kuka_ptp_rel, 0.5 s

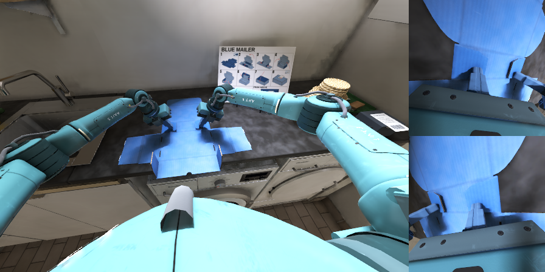R joints 78 24 -91 66 -87 55 -141, 606 -66 25, 21 40 -89, 4 -92 -40, 0. L joints 67 24 -70 65 -102 66 -145, 614 86 26, 21 -39 -89, -5 -92 39, 0. Torso joints 480. Base. Head -8 47. Camera 108 -11 478, 67 -9 -73, -14 -99 0

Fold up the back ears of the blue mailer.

R: PTP_REL {A1 2.26, A2 1.39, A3 -1.24, A4 2.24, A5 0.99, A6 0.75, A7 1.11}
R: GRIP(0.4)
L: PTP_REL {A1 0.97, A2 1.60, A3 0.46, A4 2.49, A5 0.48, A6 1.54, A7 1.08}
